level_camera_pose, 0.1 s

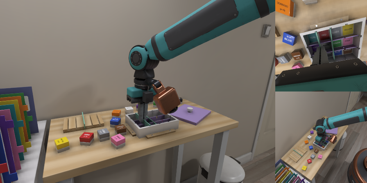R 22 254 541, 0 100 0, 90 0 43, 2. Camera 294, 0 27 96, 100 -1 0
R505563385500600500590500543002

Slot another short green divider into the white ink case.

R506565385499600500590501543000
